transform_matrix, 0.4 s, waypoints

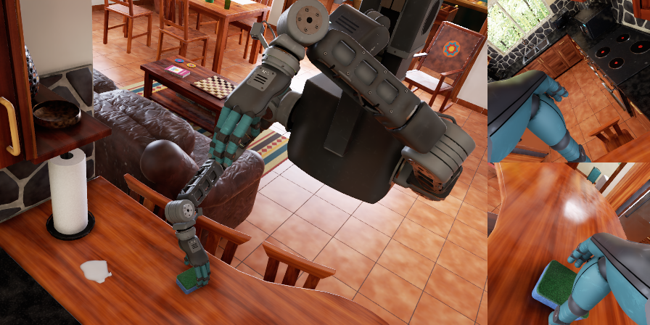R 314 -243 45, 0 0 -100, 22 98 0, 85, tips 15 -3 124, 21 97 125, 4 97 125, -12 98 122. L 563 -43 767, 0 0 -100, -100 0 0, 96, tips 15 12 123, 21 -106 124, 4 -106 125, -13 -107 122. Base. Camera 1096 272 1144, -73 -40 -56, -58 80 18
right matrix: -0.976 0.219 -0.001 0.314 0.219 0.976 0.001 -0.243 0.001 0.001 -1.000 0.045; gripper: 0.085; thumb: 0.015 -0.003 0.124; index: 0.021 0.097 0.125; middle: 0.004 0.097 0.125; ring: -0.012 0.098 0.122
left matrix: 0.000 -1.000 0.000 0.563 -1.000 0.000 0.000 -0.043 0.000 0.000 -1.000 0.767; gripper: 0.096; thumb: 0.015 0.012 0.123; index: 0.021 -0.106 0.124; middle: 0.004 -0.106 0.125; ring: -0.013 -0.107 0.122
base: 0.000 0.000 0.000

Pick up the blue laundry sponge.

right matrix: -0.976 0.219 0.001 0.314 0.219 0.976 0.000 -0.243 -0.001 0.000 -1.000 0.027; thumb: 0.015 -0.004 0.124; index: 0.021 0.097 0.126; ring: -0.012 0.097 0.122
